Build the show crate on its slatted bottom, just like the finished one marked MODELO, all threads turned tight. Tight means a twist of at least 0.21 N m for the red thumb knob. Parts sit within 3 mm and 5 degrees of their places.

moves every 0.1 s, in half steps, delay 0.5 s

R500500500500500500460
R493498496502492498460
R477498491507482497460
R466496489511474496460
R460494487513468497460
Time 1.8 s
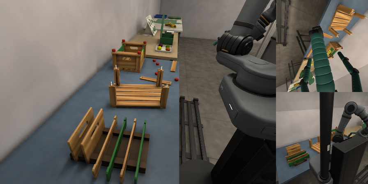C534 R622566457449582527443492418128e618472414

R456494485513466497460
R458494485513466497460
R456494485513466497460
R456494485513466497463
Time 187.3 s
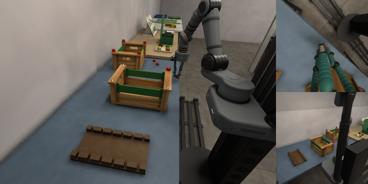C534 R581632506500600501595501469028e593512471

R500448500e502456492
R500460500e500460500
R500462500e499462504
R500460500e500460502
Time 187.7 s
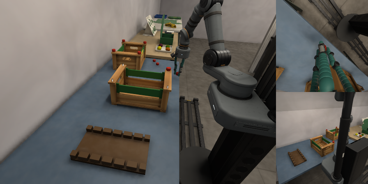C534 R581624506500600501595501469028e594504471

R500458500e500458500
R500458500e500458500
R500458500e500458500
R500458500e500460500
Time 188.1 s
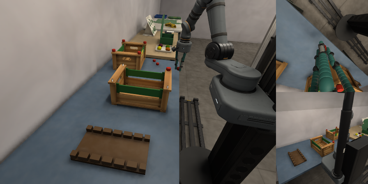C534 R581614506500600501595501469028e594494470

R500460500e500460500
R500460500e500460502
R500460500e500460502
R500462500e500460502
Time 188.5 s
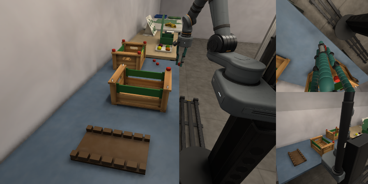C534 R581606506500600501595501469028e594487470

R500460500e500460500
R500460500e500460500
R500464500e499462504
R500474500e496466509
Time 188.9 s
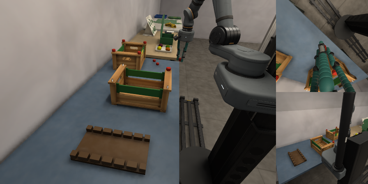C534 R581596506500600501595501469028e594478470

R500486500e496480507
Re500494502
R500498500
hold
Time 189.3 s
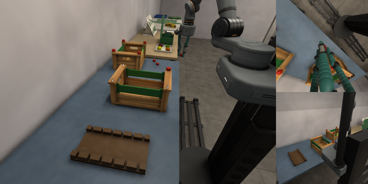C534 R581588506500600501595501469028e594469470

hold
hold
R480498488500490500500
R459496473500480500500
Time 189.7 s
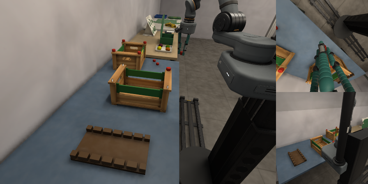C534 R581585506500600501595501469028e594465471

R441494459500472498500
R430494452500468498500
R425494449500464500500
R423494449498462502500
R423494449498464502500
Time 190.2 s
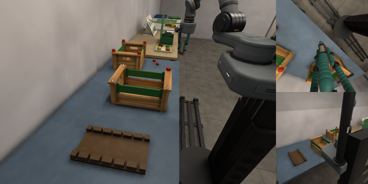C534 R579585504499600501597501474028e591464469

R423494449500464502500
R423494449500464500500
R421492448500464500500
R423494449500464502500
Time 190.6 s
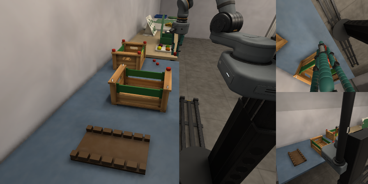C534 R566584495500600502600500496028e584463463

R423494449500462502500
R425494449500462502500
R425494449500464502500
R423494449498464500500
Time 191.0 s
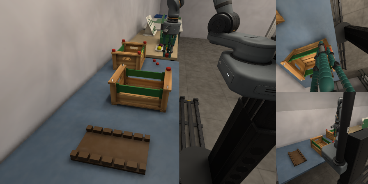C534 R547582482500600501596500527028e572463454

R423494449498464500500
R423494449500464502500
R423494447500464502500
R425494449500464502500
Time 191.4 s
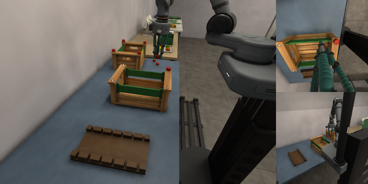C534 R530581471499600501584500554028e562464447

R425494449500462502500
R425494449500462502500
R423494449500464502500
R423496449500464502500
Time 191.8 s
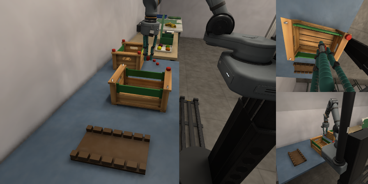C534 R513580459499600500566500575028e552467441

R423496449500464502500
R423498449502464502500
R425500449502464502500
R428504452500466502500
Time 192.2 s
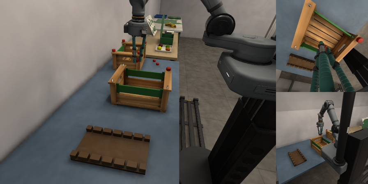C534 R496578448499600499542501591028e542472434

R433510457500468502500
R451516469500476502500
R473520484500484502500
R489522494
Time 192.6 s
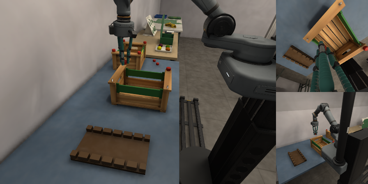C534 R479578436499600499516501599028e531480427

R498520500
R500512500
hold
hold
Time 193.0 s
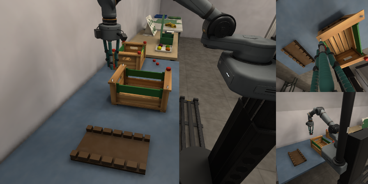C534 R467580428499600499494501600028e523489422

hold
hold
hold
R503514505503500497500
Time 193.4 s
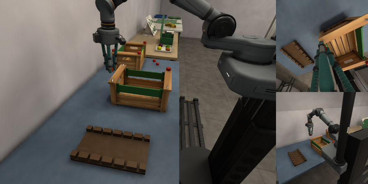C534 R466584428498600498492502600028e522490423

R506528509505500495500
R505538507
R502540502
R502536500
R500528500
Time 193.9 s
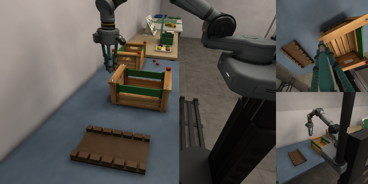C534 R466584428499600499492501600028e522490423

R500522500
R500518500500492500500
R500510500498454500500
R500504500498414498500
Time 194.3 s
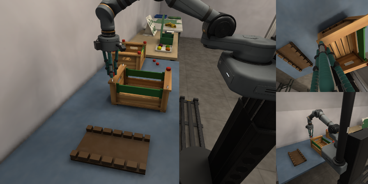C534 R467593429501600501492500600028e520495423

R500500500498396500500
R500498500498400500500
R500498500500438498500
R500500500500480498500
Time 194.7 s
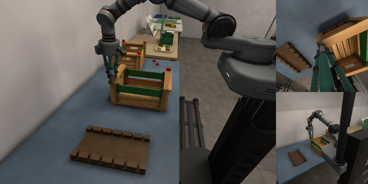C534 R467597429501600500477500597028e519497423

R500502500500496500500
hold
hold
hold
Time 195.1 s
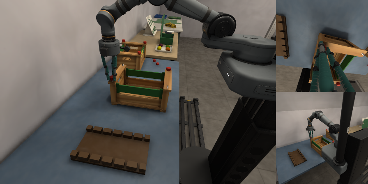C534 R467597429502600500422502563027e519498424

hold
R500502500
R500506500
R500508500
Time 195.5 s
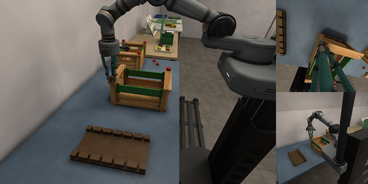C534 R467597429502600500421502562027e519498424

R500506500500506500500
R502504500500542500500
R502504500502582500500
R500504500502600500500
R500502500502604502500
R500502500502604502500
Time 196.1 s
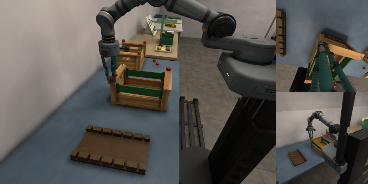C534 R467598429502600500421501562028e519499424

R502502500502602500500
R502502500503602503500e502498498
R502502500503602503500
R502502500503602503500
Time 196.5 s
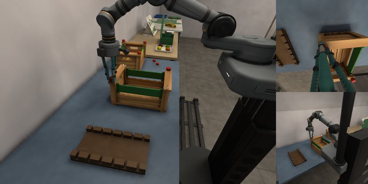C534 R467598429501600500461501592027e518498423

R502502500503602503500
R502502500503602503500
R502502500503602503500
R502502500506604501500
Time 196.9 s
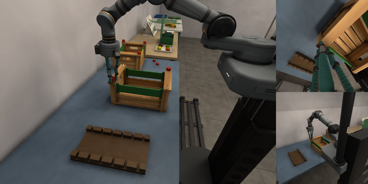C534 R467598429501600500537499593027e518497423

R502502500506604501500
R502502500506604501500
R502502500506602501500
R502502500506602499500
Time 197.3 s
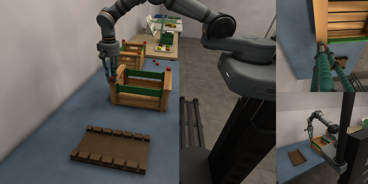C534 R467598429501600501595499531027e518497422

R502502500506602499500
R502502500506602499500
R502502500506602499500
R502502500506602499500
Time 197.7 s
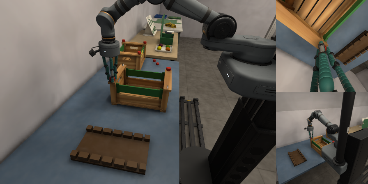C534 R467598429501600501593499464027e517497420

R502502500504594499512
R502502500504558499500
hold
R500500500502502498500
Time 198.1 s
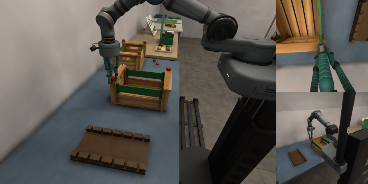C534 R467598429502600501532500405027e517497419

R500498500500492498500
R500498500500454498500
R500500502500412500500
R500500500498394500500
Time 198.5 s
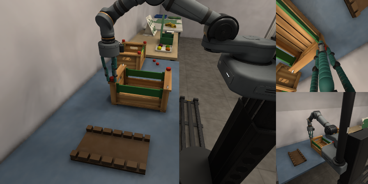C534 R467599429503600502477502403039e516498417

R500500500498392498500
R498500500498392498500
R498500500498390498500
R500500500498390498500
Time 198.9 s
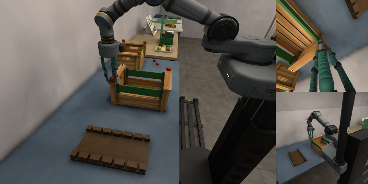C534 R467599429504600503492503400040e516498417

R502500500498392498500
R500500500497392497500
R498500500497390497500
R500500500498390500500
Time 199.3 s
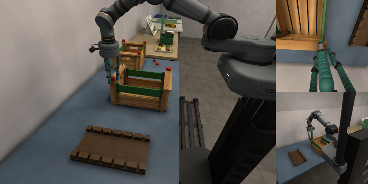C534 R467599429502600504567501426040e517497418

R500500500498392500500
R500500500498392498500
R500500500498392498500
R500500500497392497500
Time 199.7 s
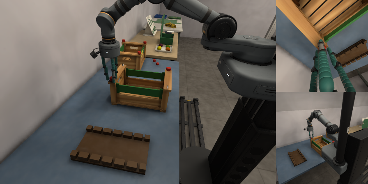C534 R467598429501600503600499501040e517496420

R500500500497392497500
R500502500498390498500
R500500498498390498500
R500500500498392498500
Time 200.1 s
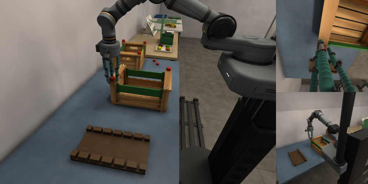C534 R467599429500600502558498581040e518496422

R500500500498392498500
R502500500498390498500
R500500500498390500500
R500500500498392500500
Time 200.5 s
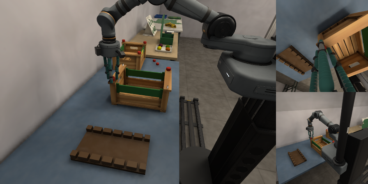C534 R467599429501600500479500598040e518498423

R500500500498392498500
R500500500498392498500
R500502500498392498500
R500502500498390498500
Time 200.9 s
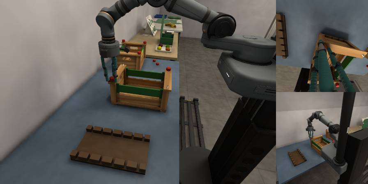C534 R467599429502600500419502559040e518499423

R500500500498398498500
R502500500500438500500
R500500502500478500500
hold
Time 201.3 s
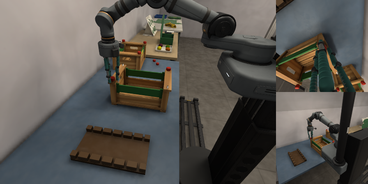C534 R467598429503600500402503480040e518500424

R500500500500502500460
hold
hold
hold
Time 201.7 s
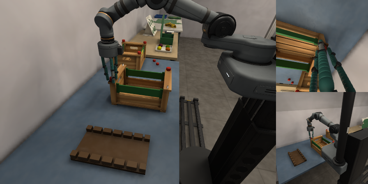C534 R467599429504600502438504422040e518501424

hold
hold
hold
hold
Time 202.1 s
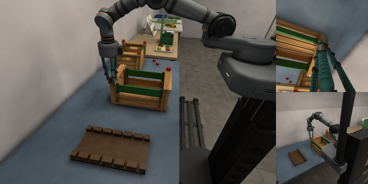C534 R467599429504600502438504422033e518501424

hold
hold
R502500500500546500500
R502500498502592500500
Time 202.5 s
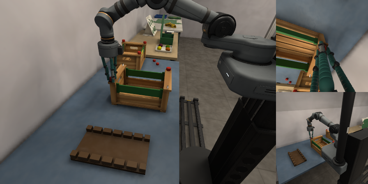C534 R467599429504600502438504422028e518501424

R502500498502608502500e505498505
R502500498502610502500
R502500500503610503500
R502500500504610501500
